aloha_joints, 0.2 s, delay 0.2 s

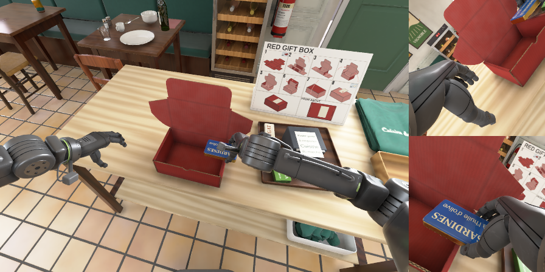R joints 44 41 -67 124 20 -81 94, 479 -81 913, 10 32 -94, 96 -27 1, 54, tips 13 7 105, 18 74 105, 3 74 105, -10 74 102, -23 70 92. L joints 63 86 -87 123 62 -21 14, 453 272 941, 20 -13 -97, -80 55 -24, 66, tips 13 0 104, 17 -78 105, 4 -79 105, -10 -79 102, -23 -80 90. Torso joints 752. Base. Head 0 50. Camera 130 1 1417, 64 0 -77, 0 -100 0
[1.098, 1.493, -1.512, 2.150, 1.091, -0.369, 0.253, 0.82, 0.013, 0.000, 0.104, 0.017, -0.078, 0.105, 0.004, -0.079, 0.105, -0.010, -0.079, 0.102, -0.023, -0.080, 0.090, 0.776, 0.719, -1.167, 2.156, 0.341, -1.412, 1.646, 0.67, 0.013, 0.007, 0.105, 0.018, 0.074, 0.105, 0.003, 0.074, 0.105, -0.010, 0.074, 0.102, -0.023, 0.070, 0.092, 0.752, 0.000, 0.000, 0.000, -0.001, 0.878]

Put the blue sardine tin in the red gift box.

[1.097, 1.495, -1.514, 2.152, 1.088, -0.366, 0.255, 0.82, 0.013, -0.001, 0.105, 0.017, -0.078, 0.106, 0.004, -0.079, 0.105, -0.010, -0.079, 0.102, -0.023, -0.079, 0.090, 1.086, 0.362, -1.525, 1.801, 0.384, -1.371, 1.900, 0.49, 0.013, 0.039, 0.098, 0.017, 0.055, 0.104, 0.003, 0.064, 0.104, -0.010, 0.070, 0.103, -0.023, 0.071, 0.091, 0.752, 0.000, 0.000, 0.000, -0.001, 0.878]
